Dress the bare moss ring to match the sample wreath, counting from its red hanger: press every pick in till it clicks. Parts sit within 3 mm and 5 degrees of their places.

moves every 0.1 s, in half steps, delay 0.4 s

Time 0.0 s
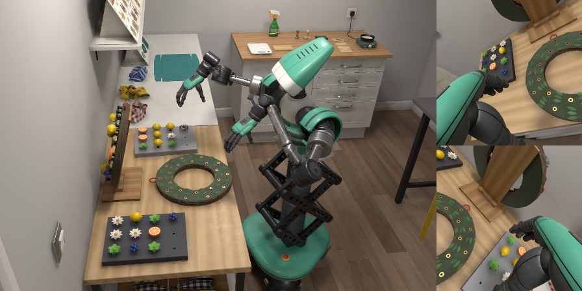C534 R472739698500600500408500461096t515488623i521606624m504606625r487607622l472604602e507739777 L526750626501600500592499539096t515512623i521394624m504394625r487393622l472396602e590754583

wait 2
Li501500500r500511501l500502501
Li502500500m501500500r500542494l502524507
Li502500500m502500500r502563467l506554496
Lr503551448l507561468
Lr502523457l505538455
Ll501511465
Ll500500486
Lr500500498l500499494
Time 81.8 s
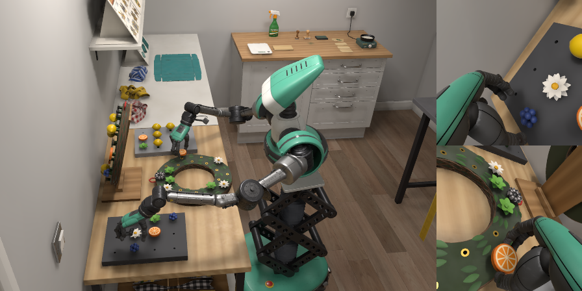C534 R459801684500600500440500420042t515517624i524574625m506574625r490543556l478542551e530787754 L425794535498598482599500488062t515492624i524415625m506415625r490460566l478461559e532756552

hold
hold
R503508503 L500520500
R505518505t500511499m500493498 L502538499
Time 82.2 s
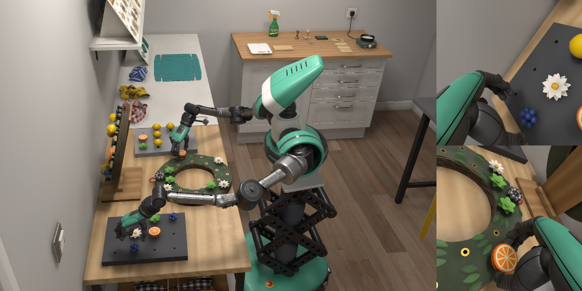C534 R459802684500600500440500420042t515517624i524574625m506574625r490543556l478542551e530787754 L425794535498598482599500488062t515492624i524415625m506415625r490460566l478461559e532756552

R505526503 L502548499
R502526501 L501540498t500497500i500503500m500503500
L502530499t500491500i500509500m500508500
Rt501509499i499495500m500495499 L500516500t500488500i500512500m500512500
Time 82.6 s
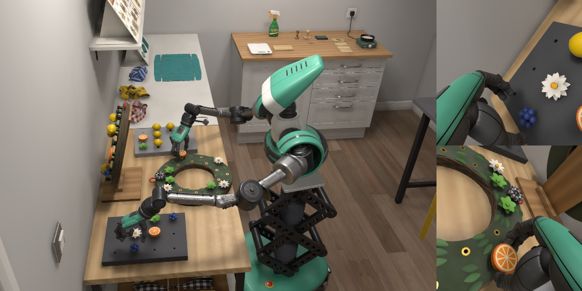C534 R460804684500600500440500420042t515518624i524574625m506574625r490543556l478542551e531788755 L425798534498598483599500488062t515492624i524415625m506415625r490460566l478461559e532758552

R502502501t500503500i500499500m500498500 Lt500489500i500512500m500512500
R502496501t500499500i500501500m500501500 Lt500490500i500512500m500512500
R502496501t500499500i500501500m500501500 Lt500490500i500511500m500512500
R502494501t500498500i500502500m500501500 Lt500494500i499505500m500505500
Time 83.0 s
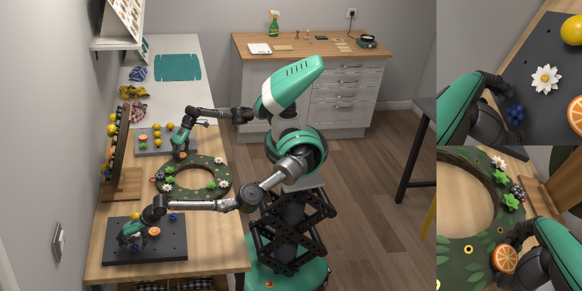C534 R460806684499600500440499420042t514517624i524574625m506574625r490543556l478542551e532789755 L425805534498598483599500488047t515485624i524423625m506422625r490460566l478461559e532761553

R502480501t500497500i500502500m500502500 L502500499t500498499i499500499m500500499
R500462500t500496500i500505500m500505500r500499501l500499501 L502498499t501492498i499501499m500501498r500500498l501500499
R500440500t501498500m500505500r500499502 L502486499t501488497i499504499m500504498r500500497l501500497
R500434506501498502500i499502500m500503500r500498506l501498505 L500468500i499505499
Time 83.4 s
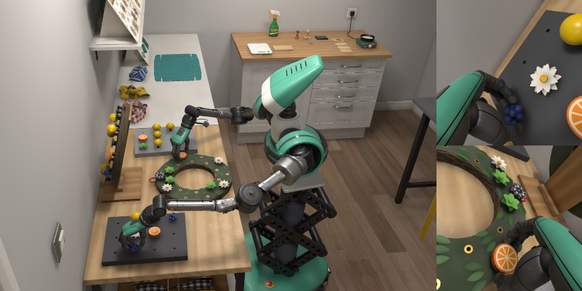C534 R460805684500600500440500420046t514516624i524576625m506576625r490543556l478542551e532788755 L425805534498598483599500488030t515479625i524434626m507433626r490460566l478461559e532761553

R489452536503494503500t501495500i499505500m500505500r500499504l501499504 L501448502t501489497i499507498m499507498r500500497l501500497e499474496
R479480570504490507500r500499507 L504438507500502500500r500500497e502470491
R472498592506486509500t500496500i500504500l500500502 L521448534500512500500t500489498l500500498
R470504599507484511500r500499503 L539472562500524500500i499506499r500500497l500500498
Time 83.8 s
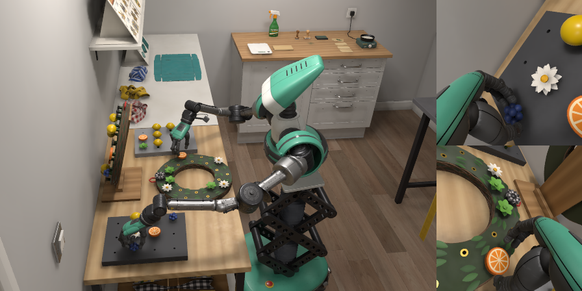C534 R460795685500600500440500420054t515513624i524581625m506581625r490542558l478540553e528785754 L425802534498598483599500488030t515477624i524432625m507431625r490460563l479461557e532760552

R468500599507484511500m500501500r500500502l500500502 L552486581500534500500
R470500599507486511500 L558488586502536499500r500500497l500499498
R470500599507486511500l501500502 L559488590502538499500
R470502599505486511500 L559488590501538498500
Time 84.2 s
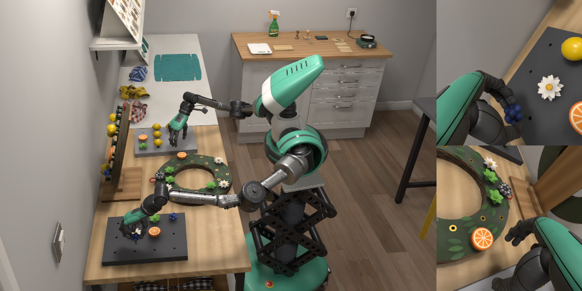C534 R454793701494600504448500415062t515508625i524585626m506585625r490540565l478539557e532781760 L429793541496598482598500480029t515477624i524433625m506433625r491460560l479461554e537757547

R470502599505484511500 L557490592501536498500r499499499l500499499
R470502599505484511500l500500501 L557490591501536498500
R470500599505486511500 L557492591502538499500
R472500596505486511500 L557494591502538499500r500499499l500499499e520498489
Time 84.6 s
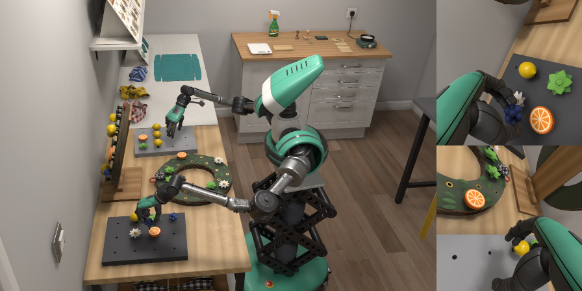C534 R448793722485599507457500410063t515508624i524585626m506586625r490540566l479539559e535777765 L441790558492598484590500455029t515477624i524433625m506433625r491460558l479460552e546760540

R477500578504488509500 L559498590501536498500
R482500558504492507500 L559498592501536498500
R492502531503496503500 L559504592502538499500r500498499
R497500511502498501500 L557504591502538499500
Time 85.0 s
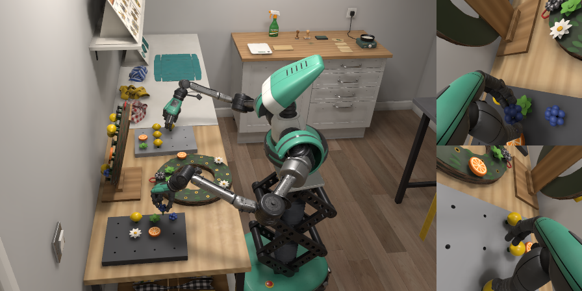C534 R441793742477597507467499406063t515508624i524585626m506586625r490540566l478539559e535774766 L453789577488598486575500434029t515477624i524433625m506433625r490459557l478459551e552761537

L557506591501538498500
R499498498 L557504591501538498500
L557504591500536500500
L556504589500534500500
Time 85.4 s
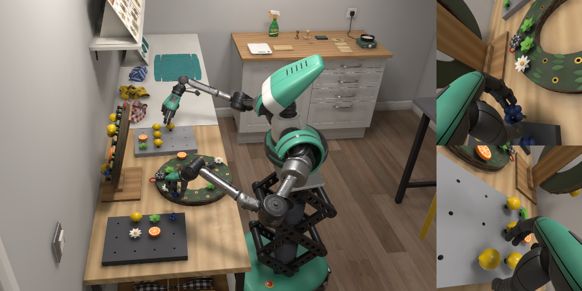C534 R439794750474596507471500404063t515508624i524585626m506586625r490540566l478539559e533773766 L465789595485598490556500417029t515477624i524433625m506433625r490457556l478458551e553762537

L546506573500530500500e482506511
L534504551502522499500
L517500526502512499500
hold
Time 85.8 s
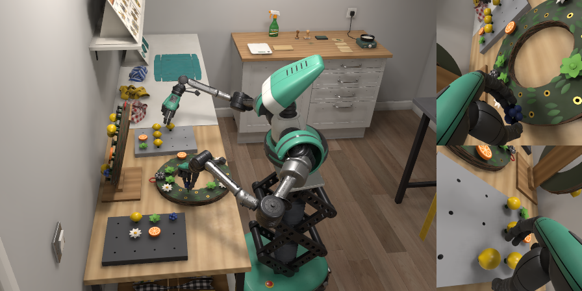C534 R439793750474596508471500404063t515508624i524585626m506586625r490540566l478539559e533773766 L477790614483598494533500406029t515477624i524433625m506433625r490457556l478458551e550765539

hold
hold
L500500500
hold
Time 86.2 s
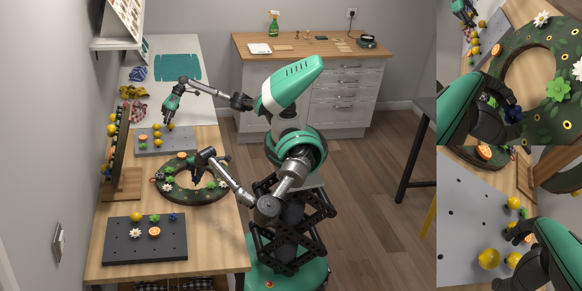C534 R439793750474596508471500404063t515508624i524585626m506586625r490540566l478539559e533773766 L481791621483598496523500403029t515477624i524433625m506433625r490457556l478458551e548765540

L504510499
L510530499
L510538499
L506534498
L500524500
L495518503
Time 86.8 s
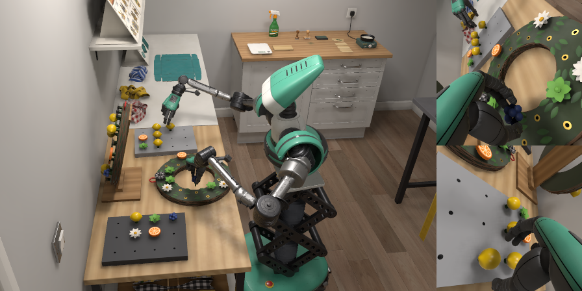C534 R439793750474596508471500404063t515508624i524585626m506586625r490540566l478539559e533773766 L482792620483598496523500403029t515477624i524433625m506433625r490457556l478458551e550766540

L493512504t499488498m501505499
L494508502
L498506501
L500506500
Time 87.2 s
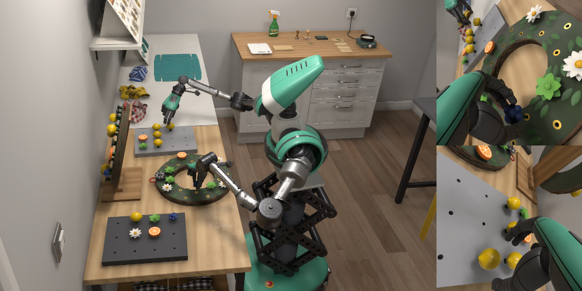C534 R439793750474596508471500404063t515508624i524585626m506586625r490540566l478539559e533773766 L482799620483598496523500403029t515477624i524433625m506433625r490457556l478458551e551768540

hold
L500504500t503488498m500506498
hold
hold
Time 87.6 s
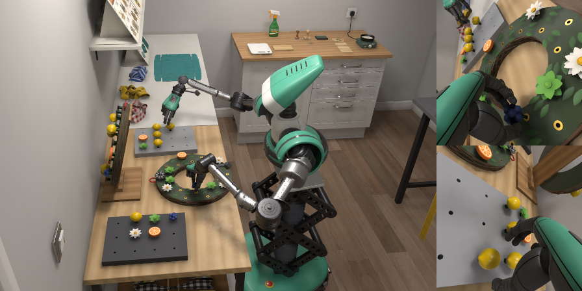C534 R439793750474596508471500404063t515508624i524585626m506586625r490540566l478539559e533773766 L481800621483598496523500403029t513477624i524434625m507432626r490457556l478458551e550768540

hold
R501516498 L500508500
R503532495 L499518498
R503542495 L501526498
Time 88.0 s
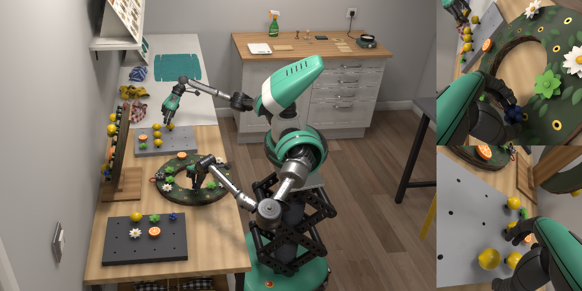C534 R439793750474596508471500404063t515508624i524585626m506586625r490540566l478539559e533773766 L481801621483598496523500403029t514477625i524434625m507432626r490457556l478458551e550769540

R501538498t500503500i500498500m500497500 L500524500
R500528500t500508500i500492500m500492500 L500516500
R500518500t500512500i500488500m500488500 L500512500t501491498i500504499m500504499
Rt500511500i500488500m500488500 L500506500t501497500i500501500m500501500
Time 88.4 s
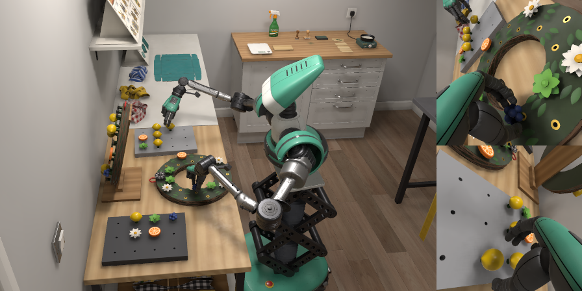C534 R439798749474596508471500404063t515508624i524585626m506586625r490540566l478539559e535775766 L481803621483598496523500403029t514477625i524434625m507432626r490457556l478458551e551770540

R498504501t500510500i500488500m500488500 L500498500t501500500i500499500m500499500
R498500501t500510500i500488500m500488500 Lt500501500i500498500m500498500
Rt500499500i500494500m500500499 L500496500t500501500i500497500m500497500
Rt500503499i500499499m500499499 L500482500t500502500i500497500m500497500
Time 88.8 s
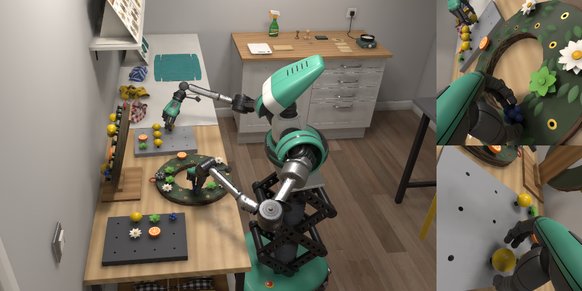C534 R439803749474596508471500404045t515517625i524576626m506576625r490540566l478539559e535776766 L482804621482598497523501403030t514478625i524434625m507433625r490457556l478458551e552770540

R500498500t501510498i499499499m500498498r500500498l501500498 L500462500t500505500i500493500m500494500r500501501l500501501
R500484500t501513498i499498499m500495499r500500497 L500442500t500504500i500492500m500493500r500501502
R502468499t501509498m500496499l501500497 L497434495499498498500t500499500i500497500m500498500r500502506l501502505
R502448499t501509498i499495499m500494499r500500497 L478454464501492496500t501503500i500494500m500495500r500501504l500501503
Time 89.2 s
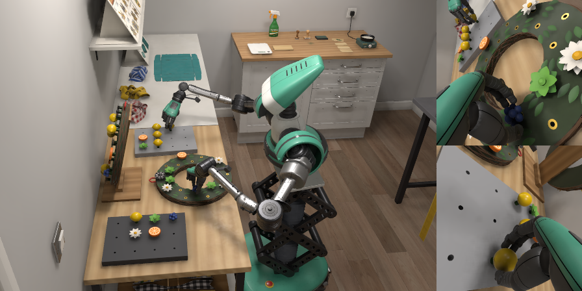C534 R439803749474596508471500404035t515519625i524567626m506569626r490540566l478539559e535776766 L482804621483598496523500403034t514480625i524432625m507430625r490457556l478458551e551769540

R505440495500498500500r500500497l501500498 L459484430500484494500t501501500i500498500m500498500r500503504l501501506e508482490
R521454470500490500500l500500498 L445502407502480493500t500507500i500492500m500492500r500501505e513486488
R542480439500480500500t500510498r500500497l500500498 L441504402502478493500t500507500i500492500m500492500l501501504e510490491
R556494421500474500500t500511498m500494498l500500498 L441506400502476493500r500499503
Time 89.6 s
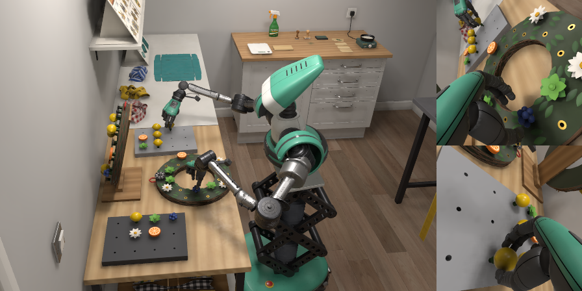C534 R439799749474596508471500404033t515522624i524568626m506570625r490540564l479539557e534775766 L481792620483599496524500403043t515483625i524425625m507425625r490459560l478460554e549766540

R561496418500472500500t500512498i500494499r500501497l500501498e526506512 L441504400502476493500
R563496415499470498500t500513498m500493498r500501497l500501498 L441504400503478495500
R562498413499470498500 L441504400503478495500
R562498413498470499500r500501498l500501499 L441506400503476495500
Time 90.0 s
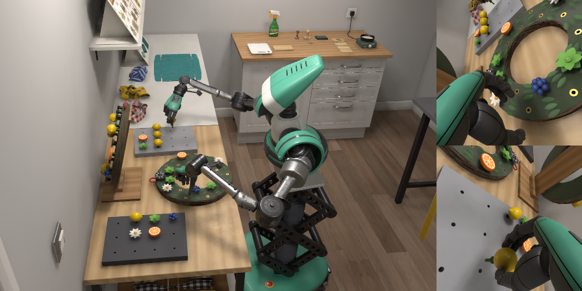C534 R445791741473596506480500402033t515521624i524568626m506569626r490540560l479540554e537775768 L470793601489599496537500407059t515490625i524416625m507416625r490460565l479461559e551764538

R562496413498470501500l500501499 L441504402502476493500
R562496413498470501500 L441504400503476495500
R562496413499470498500m499493497r500501499 L444504403503478495500
R562496413499470498500 L452504420501482498500
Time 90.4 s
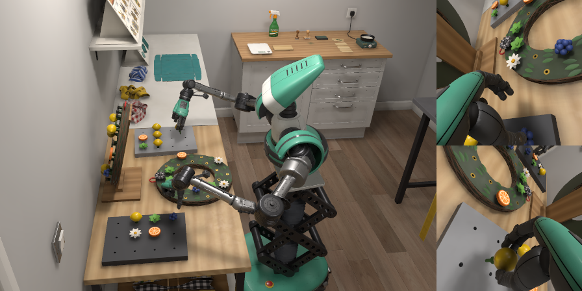C534 R457791724472596501500501400032t515521624i524567626m507569626r490541557l478541552e540776769 L457794581495600497552500414062t515491625i524414625m507414625r490460566l479461559e548763540

R562496413499470498500 L466502443499486498500
R560496414498472499500 L482500470
R561496416498472499500
R562496413500470500500
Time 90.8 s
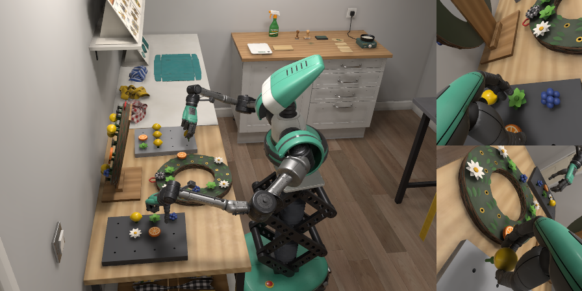C534 R470790706473596495521501402032t515521625i524567626m506569625r490542556l478541551e539779767 L445795561500600500565500424062t515491625i524414625m507414625r490460566l479461559e540760545

R561496416500470500500 L501500502500500500500
R548496432498476501500 L500500500
R535498452498484499500
R520498474499492498500
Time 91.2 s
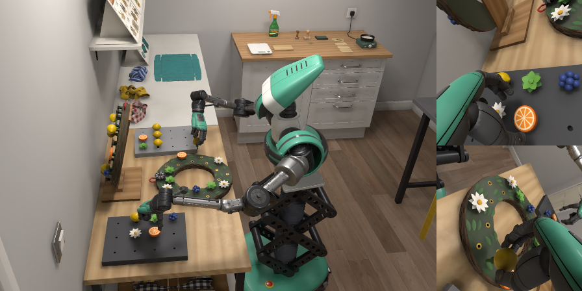C534 R482789688475596489541500409032t515521625i524567626m506569625r490542556l478541551e534783761 L442795556500600500568500427062t515491625i524414625m507414625r490460566l479461559e538759547

hold
hold
R498500501498500501500
hold
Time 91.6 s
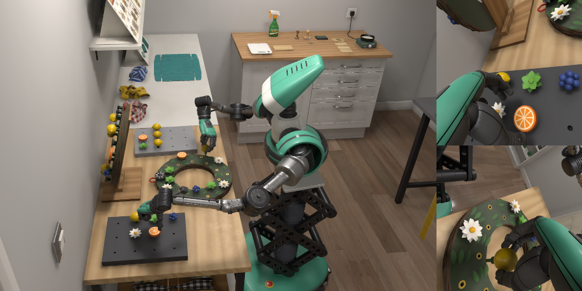C534 R492789675477596485554500416032t515521625i524567626m506569625r490542556l478541551e530785756 L442795555500600500568500427062t515491625i524414625m507414625r490460566l479461559e537759547

hold
Rt502512497i498494498
hold
hold
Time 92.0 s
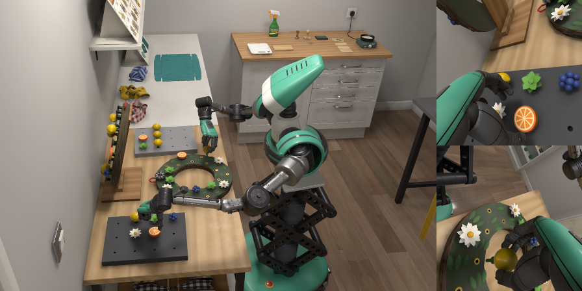C534 R492789674477596485555500416032t515521625i524567626m506569625r490542556l478541551e530785756 L442795556500600500568500427062t515491625i524414625m507414625r490460566l479461559e537759547

hold
hold
R501518502
R501536504t500512498i500495499
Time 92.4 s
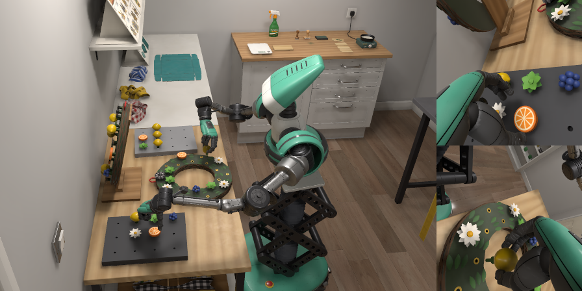C534 R492789674477596485555500416032t516521624i523567625m506568625r490542556l478541551e530785756 L442795556500600500568500427062t515491625i524414625m507414625r490460566l479461559e537759547

R501538504
R502528501
R499518496
R498514492t499513498
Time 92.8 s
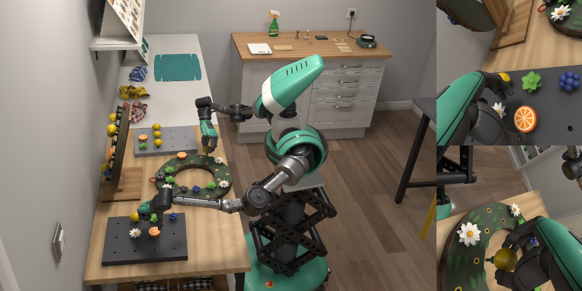C534 R492791675477596485555500416032t516521624i523567625m506568625r490542556l478541551e532786756 L442795556500600500568500427062t515491625i524414625m507414625r490460566l479461559e537759547

R496510493
R499508496
R500506500
hold
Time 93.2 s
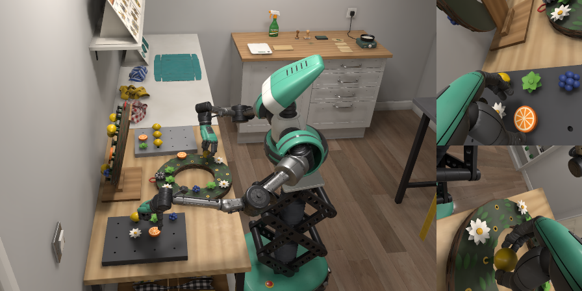C534 R492797674477596485555500416032t516521624i524567625m506568625r490542556l478541551e533787757 L442795556500600500568500427062t515491625i524414625m507414625r490460566l479461559e537759547

R500502500
hold
hold
hold
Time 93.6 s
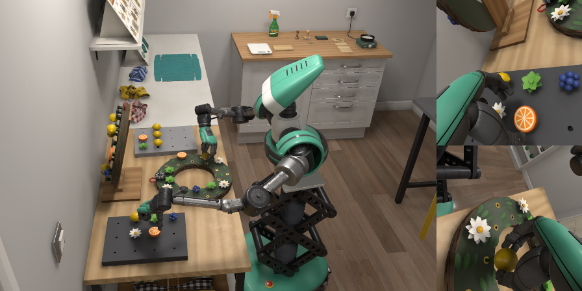C534 R491798674477596485555500416032t515521624i524567625m506569625r490542556l478541551e534788756 L442795556500600500568500427062t515491625i524414625m507414625r490460566l479461559e537759547

R503508505 L502520499
R506518509 L501540498
R504524507 L501550498
R501524504502500499500 L500542500t500498500i500503500m500503500
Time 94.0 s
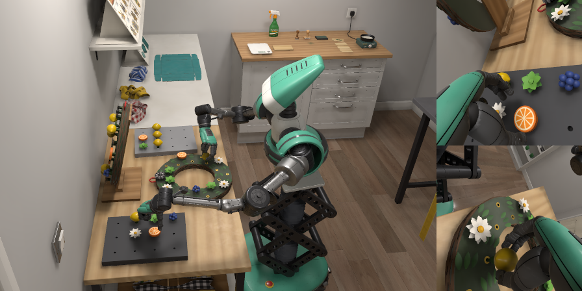C534 R491799674477596485555500416032t515521624i524567625m506569625r490542556l478541551e534788756 L442795556500600500568500427062t515491625i524414625m507414625r490460566l479461559e537759547

R499516502 L500530500t500492500i500509500m500508500
Rt501509498i499496499m501495499 L500516500t500489500i500513500m500512500
R499500502t501503500i500499500m500498500 Lt500490500i500512500m500512500
R501494502t501499500i500501500m500499500 L499502502t500490500i500510500m500511500
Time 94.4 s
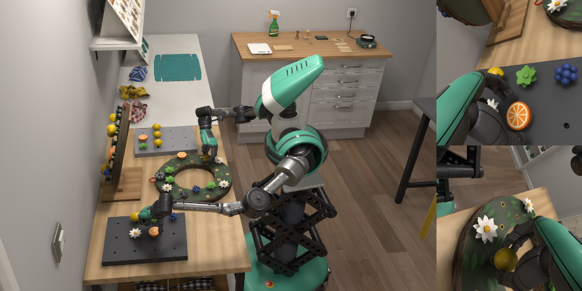C534 R492802675477596484555500416032t514522624i524567625m506569625r490542556l478541551e536789758 L442803555500600500568500427061t515491625i524415625m507415625r490460566l479461559e538763548

R501494502t500498500i500502500m500500499 Lt500499499i499500500m500500499
R500492500t500498500i500502500m500501500 L500498500t500494499i499500500m500500499r500500499l500500499
R500478500t500497500i500502500m500501500 L502486499t501488497i499502499m500502498r500500497l500500497
R500462500t500495500i500507500m500505500r500499501l500499501 L500470500t501488498i499504499m500505499l501500497e500482494
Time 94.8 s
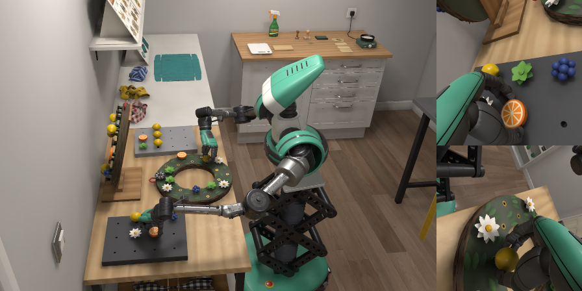C534 R492802675477596485555500416034t514521624i524568626m506571625r490542556l478541551e536788758 L442806555500600500568500427042t515484625i524427626m507426626r490460566l479461559e538764548

R501442502i499509499r500497503l501498503 L500448500t501488498i499507498m499508498r500500497
R495434503t501500500i500504500m500502500r500498506l501498505 L503436505500498500500i499508499r500500497l501499497
R465454517500508500500t501497500i500505500m500505500 L517444535500494500500
R434486534500516500500t501492500i500508500m501509500r500500503 L532462568500488500500i500507499r500500497l500500498
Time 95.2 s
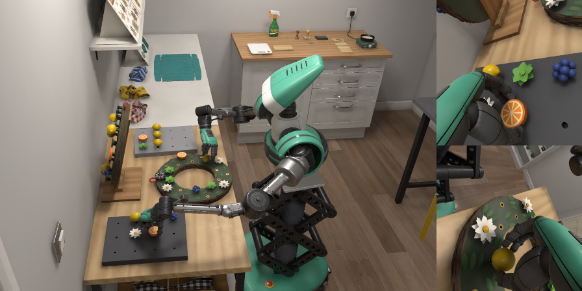C534 R492798675477596485555500416040t514518624i524572626m506573625r490542556l478541551e534788757 L442803555500600500568500427042t515482624i524425625m507425625r490460563l479461557e538762547

R413504546500522500500t500492500r500500502l500500502 L543474592500484500500r499500497l500500498
R406506550500522500500r500500502 L547476599500482500500
R403506548500522500500m500502500r500500502l500500502 L549486601502482499500
R403506548501522502500r500500502l500500502 L549494601502484499500t500488498i499506499m501506499r500499498l500499499
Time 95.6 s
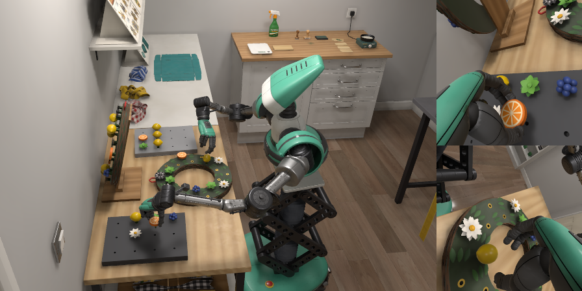C534 R485790678476596487550500413053t515513624i524581626m506580625r490540562l479539556e530784756 L445792562500600500571500430041t515482624i524427625m506426625r491460560l479460554e542760543

R403506548501524502500r500500502 L549502601502484499500e520498489
R401506549501524502500 L548506603502482499500
R403506548501524502500 L548508603502482499500r500498499l500499499
R403508548501524502500 L549510599502482499500
